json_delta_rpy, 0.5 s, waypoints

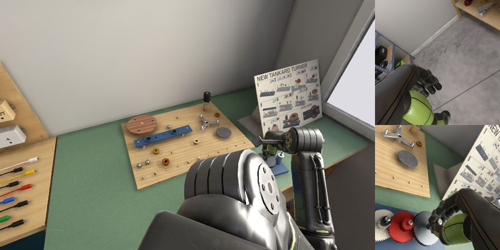R -76 -589 90, -4 -8 -100, 27 -96 7, 0, tips 17 44 123, 24 53 125, 3 57 124, -10 42 56, -22 41 51. L 221 533 284, 1 0 -100, -71 -71 -1, 41, tips 15 -19 124, 21 -75 125, 4 -75 125, -13 -75 121, -28 -76 109. Base. Head -70 40. Camera 46 -79 596, 26 -72 -64, -94 -34 0

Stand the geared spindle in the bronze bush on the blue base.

{"right": {"position": {"x": -0.3, "y": 0.6, "z": -2.7}, "rotation": {"roll": -0.3, "pitch": 0.3, "yaw": 0.0}, "thumb": {"thumb_x": 0.1, "thumb_y": 15.3, "thumb_z": -6.8}, "index": {"index_x": -2.1, "index_y": -7.4, "index_z": -3.1}, "middle": {"middle_x": 2.4, "middle_y": -9.8, "middle_z": -3.5}, "ring": {"ring_x": 0.3, "ring_y": -0.3, "ring_z": 0.3}, "little": {"little_x": 0.4, "little_y": 0.0, "little_z": -0.1}}, "left": {"position": {"x": 0.0, "y": 1.1, "z": -0.5}, "thumb": {"thumb_x": 0.0, "thumb_y": -0.1, "thumb_z": 0.0}, "index": {"index_x": 0.3, "index_y": -0.3, "index_z": -0.3}, "ring": {"ring_x": 0.2, "ring_y": 0.2, "ring_z": -0.3}, "little": {"little_x": 0.1, "little_y": 0.0, "little_z": 0.0}}, "base": {"forward": -0.1, "left": -0.1, "turn_left": 0.0}}
